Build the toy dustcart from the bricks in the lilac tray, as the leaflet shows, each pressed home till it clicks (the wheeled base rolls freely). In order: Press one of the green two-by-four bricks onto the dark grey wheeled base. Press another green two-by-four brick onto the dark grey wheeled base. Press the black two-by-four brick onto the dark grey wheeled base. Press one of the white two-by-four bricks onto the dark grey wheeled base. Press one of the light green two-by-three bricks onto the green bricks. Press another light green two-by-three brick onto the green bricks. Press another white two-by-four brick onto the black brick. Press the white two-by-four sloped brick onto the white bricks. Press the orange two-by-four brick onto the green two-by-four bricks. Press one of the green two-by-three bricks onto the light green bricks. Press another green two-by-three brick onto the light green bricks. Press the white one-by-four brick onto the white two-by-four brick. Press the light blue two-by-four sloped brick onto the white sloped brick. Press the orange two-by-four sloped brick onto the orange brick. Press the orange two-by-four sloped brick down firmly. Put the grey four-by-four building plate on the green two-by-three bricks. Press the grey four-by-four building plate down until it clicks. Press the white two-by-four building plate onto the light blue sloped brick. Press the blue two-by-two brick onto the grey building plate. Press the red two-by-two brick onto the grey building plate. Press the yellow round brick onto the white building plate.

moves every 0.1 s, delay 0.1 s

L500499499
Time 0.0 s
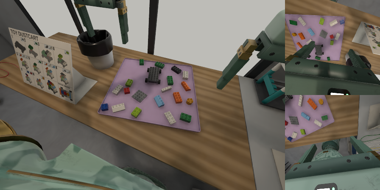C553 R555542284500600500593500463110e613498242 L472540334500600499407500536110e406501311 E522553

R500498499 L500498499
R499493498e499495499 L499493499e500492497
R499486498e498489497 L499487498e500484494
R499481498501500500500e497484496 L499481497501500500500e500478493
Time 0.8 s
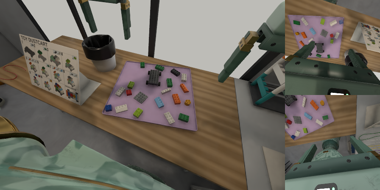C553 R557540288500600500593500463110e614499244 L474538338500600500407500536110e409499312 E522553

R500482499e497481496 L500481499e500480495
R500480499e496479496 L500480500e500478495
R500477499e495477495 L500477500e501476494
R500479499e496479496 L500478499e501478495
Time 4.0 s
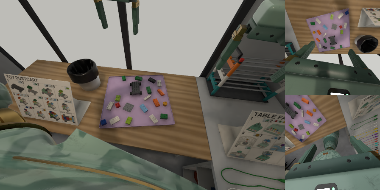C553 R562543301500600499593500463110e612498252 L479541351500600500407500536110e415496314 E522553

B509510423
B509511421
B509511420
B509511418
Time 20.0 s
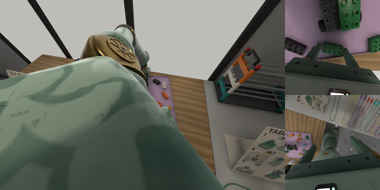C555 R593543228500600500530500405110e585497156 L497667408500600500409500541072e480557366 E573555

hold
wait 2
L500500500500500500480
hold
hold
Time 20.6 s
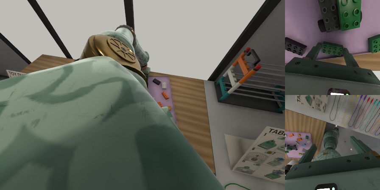C555 R593543228500600500530500405110e585497156 L497667408500600500409500541063e480557366 E573555

hold
L499496499
L499489500
L499482497500505500500
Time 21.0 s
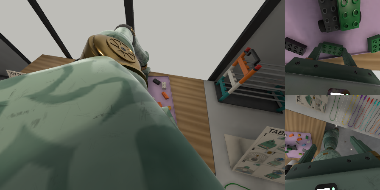C555 R593543228500600500530500405110e585497156 L497666408500600500409500541063e479556366 E573555

L499477491500514500500
L498477485500523500500
L496480481500531500500
L496483479499535500500
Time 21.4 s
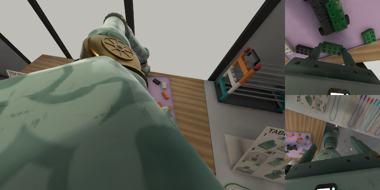C555 R593543228500600500530500405110e585497156 L497657404500600501422500562063e472547367 E573555

L497485478499537500500
L496487477500537501500
L496487475500537500500
L496491476500532500500
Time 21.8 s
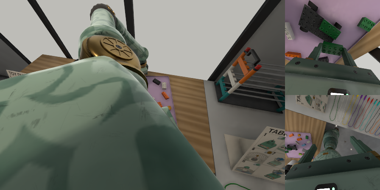C555 R593543228499600500530500405110e585497156 L495651394500600500467499594063e462540366 E573555

L497498480500523500500
L498504487499514500500
L499507494
L500506499
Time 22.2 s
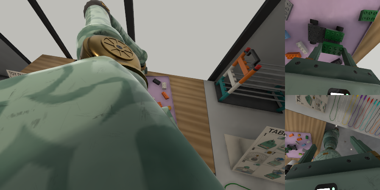C555 R593543228500600500530500405110e585497156 L495650387500600500498500600063e458537365 E573555

hold
hold
hold
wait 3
L499506499
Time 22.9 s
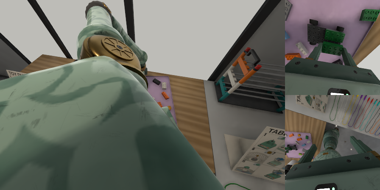C555 R593543228500600500530500405110e585497156 L495652387500600500497500600063e459538365 E573555

L499512499500501501500
L499514500
L498512500
L498508500
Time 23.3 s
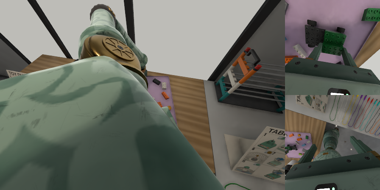C555 R593543228500600500530500405110e585497156 L494656387499600499498501600063e462541366 E573555

L499504500
hold
L500501499
L500504500
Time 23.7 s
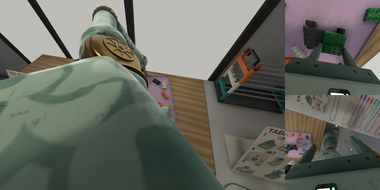C555 R593543228500600500530500405110e585497156 L494658387499600499498500600063e463542366 E573555

L500506500
L500509499
L500511500
L500511500
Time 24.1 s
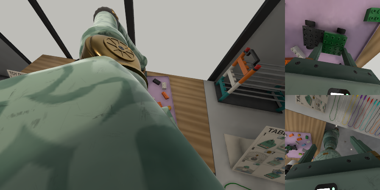C555 R593543228500600500530500405110e585498157 L494659387500600500498500600063e464543367 E573555

hold
L500506499
L500502500
L500501500
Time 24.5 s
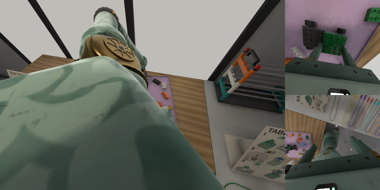C555 R593543228500600500530500405110e585498157 L494659387500600500498500600063e464543367 E573555

hold
hold
hold
hold
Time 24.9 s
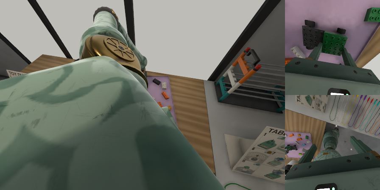C555 R593543228500600500530500405110e585497157 L494659387500600500498500600063e464542366 E573555

hold
hold
hold
hold
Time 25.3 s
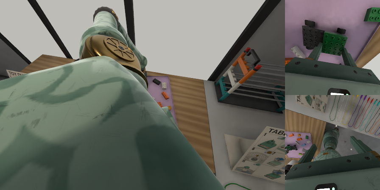C555 R593543228500600500530500405110e585497156 L494659387500600500498500600063e464542366 E573555

hold
hold
hold
hold
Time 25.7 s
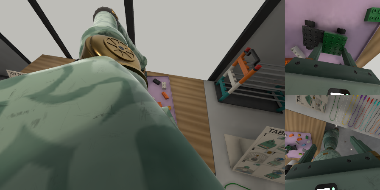C555 R593543228500600500530500405110e585497156 L494659387500600500498500600063e464542366 E573555

hold
hold
hold
L500500500500500500510
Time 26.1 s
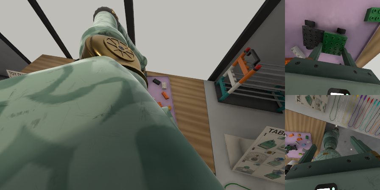C555 R593543228500600500530500405110e585497156 L494659387500600500498500600063e464542366 E573555

L500499500
L500498500
L500494500
L501485500500499500500
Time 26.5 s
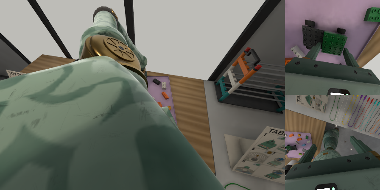C555 R593543228500600500530500405110e585497156 L494659386499600500498500600073e464542366 E573555

L504479502500496500500
L518482508500487500500
L535489514500477500500
L544498518500470500500
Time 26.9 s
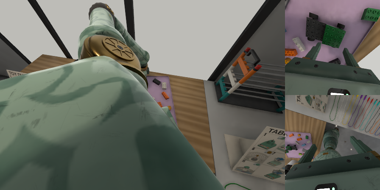C555 R593543228500600500530500405110e585497157 L500651389500600500484500599073e461540366 E573555

L546505519500466500500
L546510519500465500500
L545514518500466500500e547522499
L534517513501475500500
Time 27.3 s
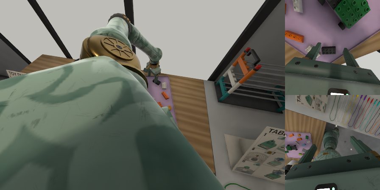C555 R593543228500600500530500405110e585497156 L519654397499600499438500579073e476548367 E573555

L521517508501485499500
L507515503
L501509501501498500500
L499504501501500500500
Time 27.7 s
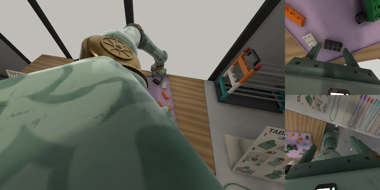C555 R592543228500600500530500405110e585497156 L527661401500600499424500565073e489555366 E573555

hold
hold
hold
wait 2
L499502500
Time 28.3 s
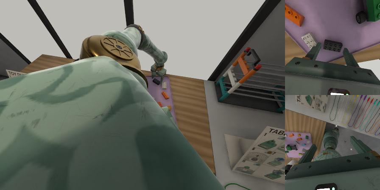C555 R592543228500600500530500405110e585497156 L527662401500600500424500565073e489556366 E573555

L498506501
L499511501
L500513500
L500511499
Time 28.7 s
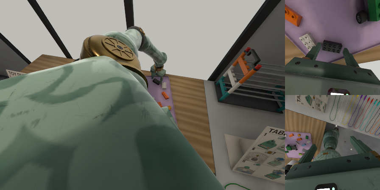C555 R592543228500600500530500405110e585497156 L526664401500600500424500565073e491559365 E573555

L500507500
L500503499
hold
hold
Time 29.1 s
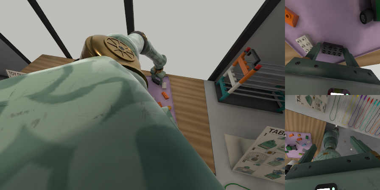C555 R592543228500600500530500405110e585497156 L526668401500600500424500565073e493562363 E573555

hold
L500499500500500500479
hold
hold
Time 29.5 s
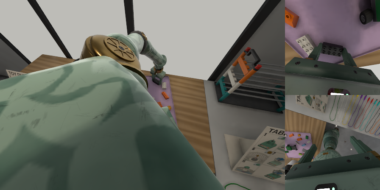C555 R592543228500600500530500405110e585497156 L526668401500600500424500565063e492562364 E573555

L499500500
L499496500
L499490500500499500500
L493482496500496500500
L484476488500491500500
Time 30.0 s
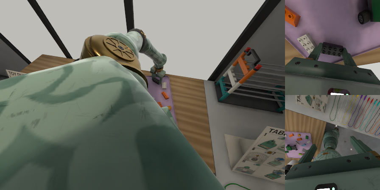C555 R592543228500600500530500405110e585497156 L526665401500600500423500564063e491560364 E573555

L473473479500484500500
L463473471499478500500
L457474467499474500500
L455476465499471500500
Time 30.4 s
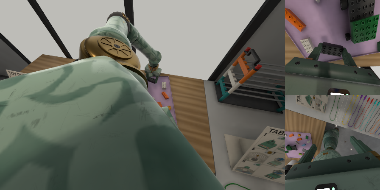C555 R592543228499600500530500405110e585497156 L513654391500600501409500542063e475547367 E573555

L454480464499472500500
L453484464499475500500e456478487
L462495470499481500500e470487489
L479511482499489500500
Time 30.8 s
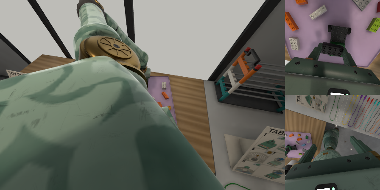C555 R593543228499600500530500405110e585498156 L495646376500600501400500504063e454536363 E573555

L491518493
L498514499500499501500
L499506500
hold
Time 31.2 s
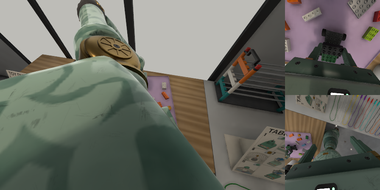C555 R593543228499600500530500405110e585497156 L491652373500600500400500498063e453536363 E573555

hold
hold
L501500501
hold
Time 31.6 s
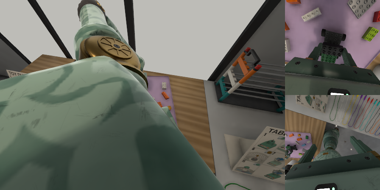C555 R593543228500600500530500405110e585497156 L491652373500600500400500498063e454536363 E573555

hold
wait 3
L500501499
L500503498499500499500
L500507499
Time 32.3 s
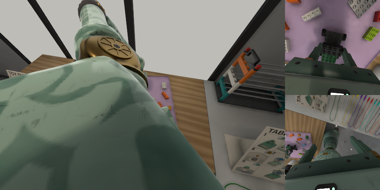C555 R593543228500600500530500405110e585497156 L491652373500600500400500498063e454537363 E573555

L500511500500501500500
L500512501
L500510502
L500507501
